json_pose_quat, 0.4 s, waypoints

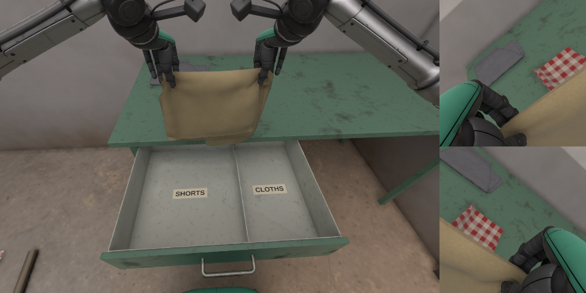R 573 -128 1069, 4 4 -100, 100 5 4, 4, tips 15 39 124, 20 58 126, 3 58 126, -12 51 122, -28 52 109. L 569 90 1068, 3 -4 -100, -100 6 -3, 4, tips 17 -39 124, 23 -58 126, 5 -57 126, -13 -51 122, -27 -52 110. Base. Head -3 42. Camera 129 -3 1312, 67 -4 -75, -5 -100 1
{"right": {"position": [0.573, -0.128, 1.069], "rotation": [0.001, 0.691, 0.723, 0.026], "gripper": 0.004, "thumb": [0.015, 0.039, 0.124], "index": [0.020, 0.058, 0.126], "middle": [0.003, 0.058, 0.126], "ring": [-0.012, 0.051, 0.122], "little": [-0.028, 0.052, 0.109]}, "left": {"position": [0.569, 0.090, 1.068], "rotation": [0.002, 0.686, -0.727, 0.024], "gripper": 0.004, "thumb": [0.017, -0.039, 0.124], "index": [0.023, -0.058, 0.126], "middle": [0.005, -0.057, 0.126], "ring": [-0.013, -0.051, 0.122], "little": [-0.027, -0.052, 0.110]}, "base": [0.000, 0.000, 0.000], "head": [-0.051, 0.734]}

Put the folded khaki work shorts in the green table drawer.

{"right": {"position": [0.574, -0.131, 1.069], "rotation": [0.000, 0.691, 0.722, 0.026], "gripper": 0.000, "thumb": [0.019, 0.067, 0.110], "index": [0.020, 0.041, 0.118], "middle": [0.005, 0.047, 0.121], "ring": [-0.012, 0.051, 0.121]}, "left": {"position": [0.570, 0.090, 1.068], "rotation": [0.002, 0.687, -0.726, 0.023], "gripper": 0.001, "thumb": [0.019, -0.066, 0.110], "index": [0.020, -0.040, 0.118], "middle": [0.005, -0.047, 0.121], "ring": [-0.012, -0.051, 0.121]}, "base": [-0.005, 0.071, 0.006], "head": [-0.049, 0.732]}
